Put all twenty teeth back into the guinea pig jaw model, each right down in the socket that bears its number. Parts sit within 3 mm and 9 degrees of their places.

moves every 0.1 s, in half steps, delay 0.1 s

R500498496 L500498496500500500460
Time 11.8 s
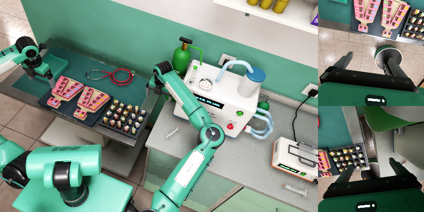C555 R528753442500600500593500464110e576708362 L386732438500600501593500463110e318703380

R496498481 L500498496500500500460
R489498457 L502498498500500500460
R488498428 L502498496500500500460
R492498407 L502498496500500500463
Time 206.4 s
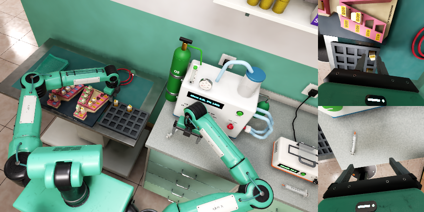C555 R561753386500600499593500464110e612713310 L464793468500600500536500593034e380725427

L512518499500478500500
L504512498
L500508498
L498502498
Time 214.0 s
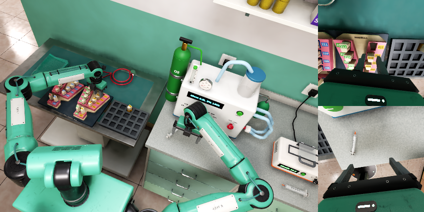C555 R560753386500600499593500464110e613713310 L441792474500600498586499450034e365727423

L558496480502506500500
L584498471502506500500
L602500465500508500500
L613498462500508500500e592504522
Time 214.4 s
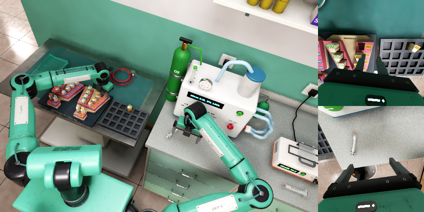C555 R560753386500600499593500464110e612713310 L456792469500600499584499446034e377727427

L617498460502508500500e599500519
L611500462502508500500e595502512
L590510467502506498500e578506506
L567516477502504498500
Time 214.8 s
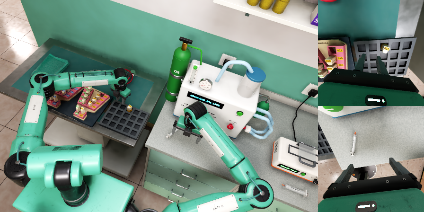C555 R561753386500600499593500464110e612713310 L481792461499600500581500441034e396727429

L542516486500504498500
L519516492
L504512496
L500508498
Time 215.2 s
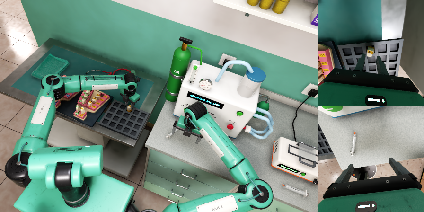C555 R561753386500600499593500464110e612713310 L489796458500600500580500439034e401729429

hold
hold
hold
L497502506500496500500
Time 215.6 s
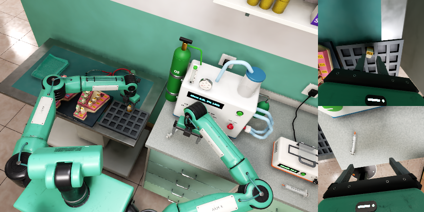C555 R561753386500600499593500464110e612713310 L489797458500600500580500439034e401729429

L499508512500494500500
L499510508
L500510502502498500500
L498516500
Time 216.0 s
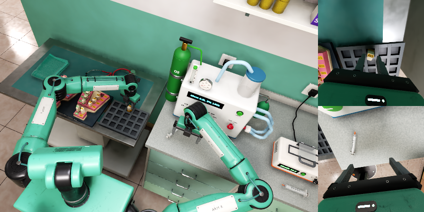C555 R561753386500600499593500464110e612713310 L490799460500600500581500442034e403731429

L498522500
L498518500
L498512498
hold
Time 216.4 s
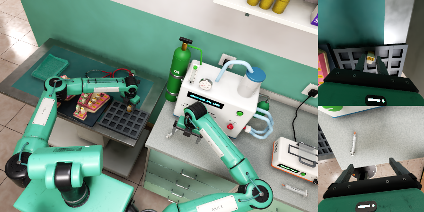C555 R561753386500600499593500464110e612713310 L490803460500600500581500442034e403733429

hold
hold
L498498500500500500485
hold
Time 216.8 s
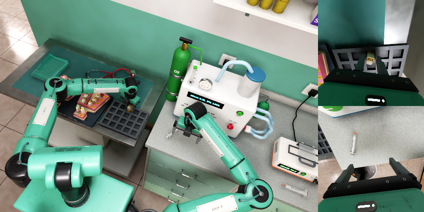C555 R561753386500600499593500464110e612713310 L490804460500600501581500442030e403733429

hold
hold
L496494498
L496486498500500500496
L496468502500498500500
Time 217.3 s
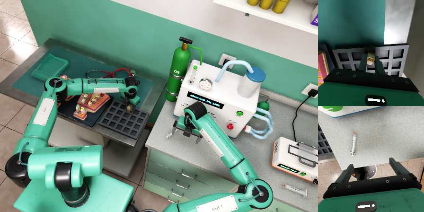C555 R561753386500600499593500464110e612713310 L489803460500600500581500442023e403733429

L492446503e496468502
L477436510500496500500e484466500
L456440517500490500500e464472498
L431462529498484500500e452488499
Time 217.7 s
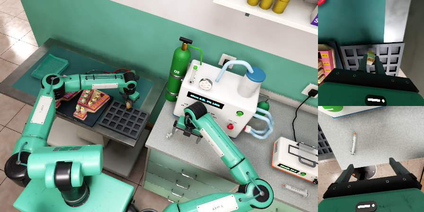C555 R561753386500600499593500464110e612713310 L486792462500600501583501444023e398726429

L411480539498480500500e436496495
L397492545500476500500e430496493
L390500547500476500500e427500488
L397496545500476500500
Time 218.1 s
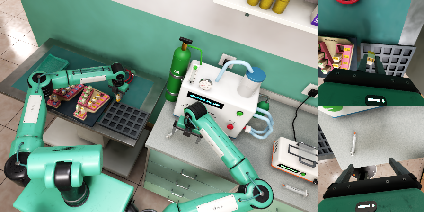C555 R560753386500600499593500464110e612713310 L469788470500600500590500456023e386725428

L407498538500478500500
L426502530502484502500
L451510521502490502500
L473512511500494500500
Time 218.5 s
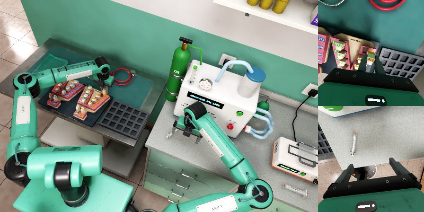C555 R560753386500600499593500464110e612713310 L449789479500600500596500471023e373725425

L488512503
L496510500500498500500
L500508498
hold
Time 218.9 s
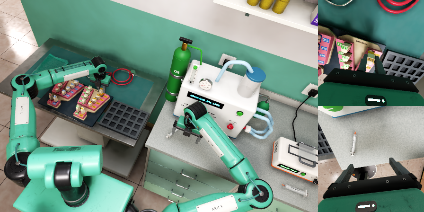C555 R560753386500600499593500464110e612713310 L445792480500600500597500475023e371727425

hold
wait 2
L500500498
L500506496
L500508496500498500500
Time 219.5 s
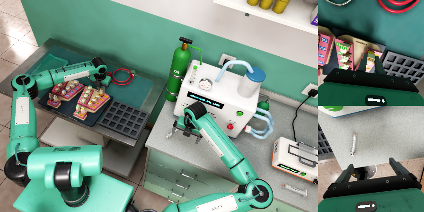C555 R560753386500600499593500464110e612713310 L446793480500600500597500474023e371728425

L498508498
L498508498
L500508498e506502503
L500508498e508500503
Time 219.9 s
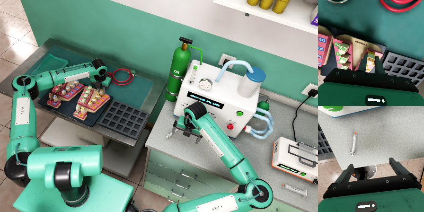C555 R560753386500600499593500464110e612713310 L446795480500600500597500475023e371728425

L500510498e508504503
L498514500e508508503
L498514500
L498514498
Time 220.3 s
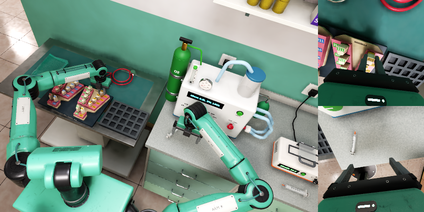C555 R560753386500600499593500464110e612713310 L446797480500600500597500475023e372729425

L498514498
L500514498
L500514498
L500514498
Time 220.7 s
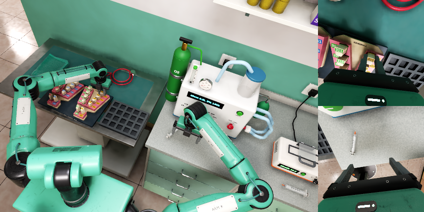C555 R560753386500600499593500464110e612713310 L446798480500600500597500475023e372729425

hold
hold
L498512498500500500512
L498510498
L498508498
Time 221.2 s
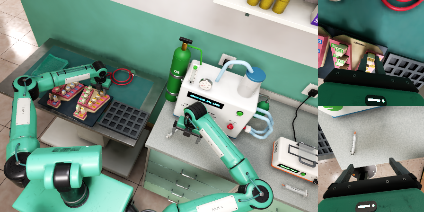C555 R560753386500600499593500464110e612713310 L445799480500600500597500475034e372730425

L500492500
L500484498
L498476496
L498454496
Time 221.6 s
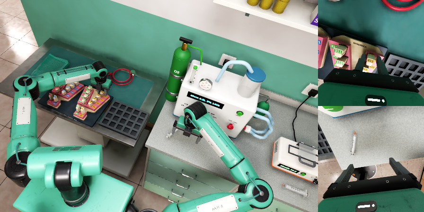C555 R560753386500600499593500464110e612713310 L446799480500600500597500475035e372729425

L503428492
L509410475e496462498
L517406452e492456495
L524426426e492466495
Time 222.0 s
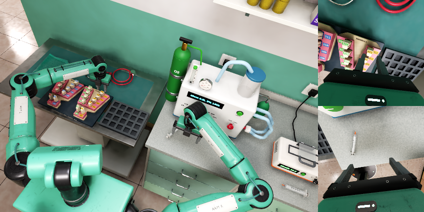C555 R560753386500600499593500464110e612713310 L447782476500600500597500475035e369721424

L532454407e492478495
L535478399e496488498
L535494401e502496500
L527502420e502498500
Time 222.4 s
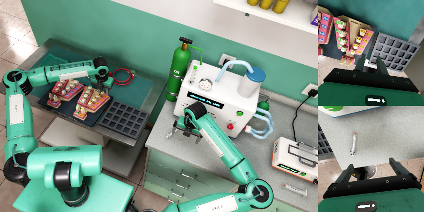C555 R560753386500600499593500464110e612713310 L454773456500600501597500475035e367717423

L518504444
L510504467
L503504486
L500502496
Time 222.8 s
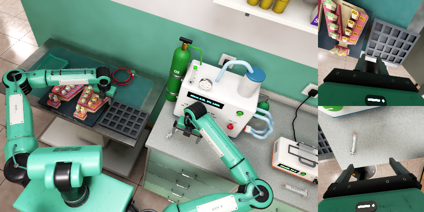C555 R560753386500600499593500464110e612713310 L457774446500600501597500475035e367717423

L500500498
hold
hold
hold
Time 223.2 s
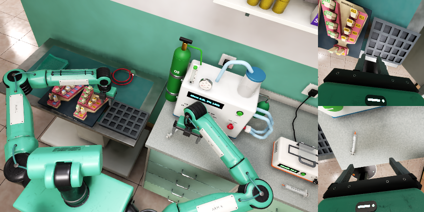C555 R560753386500600499593500464110e612713310 L458775446500600500597500475035e368717423

hold
hold
hold
hold
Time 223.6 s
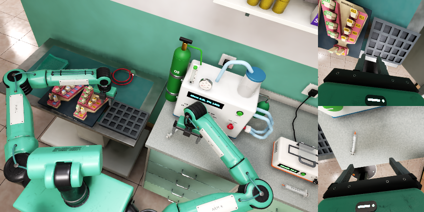C555 R560753386500600499593500464110e612713310 L458775446500600500597500475035e368717423

hold
hold
hold
hold
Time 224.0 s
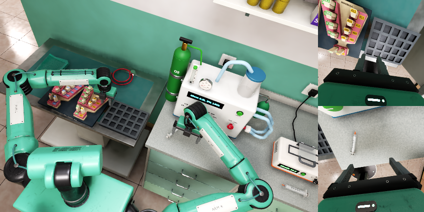C555 R560753386500600499593500464110e612713310 L458775446500600500597500475035e368717423

done
